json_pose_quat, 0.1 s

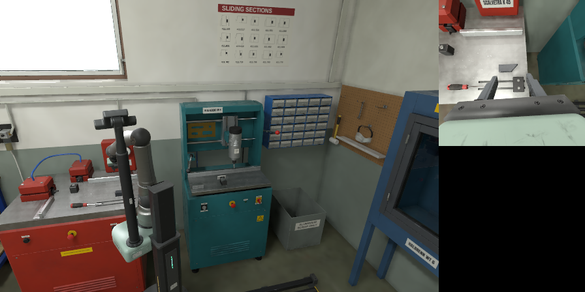R 447 3 274, 50 -28 -82, -43 -90 4, 62. Base. Camera -1120 513 1061, 68 -63 -38, -67 -74 2
{"arm": {"position": [0.447, 0.003, 0.274], "rotation": [0.086, 0.931, -0.205, 0.289], "gripper": 0.062}, "base": [0.000, 0.000, 0.000]}

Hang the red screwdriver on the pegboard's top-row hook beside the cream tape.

{"arm": {"position": [0.458, 0.018, 0.244], "rotation": [0.077, 0.961, -0.122, 0.235]}}
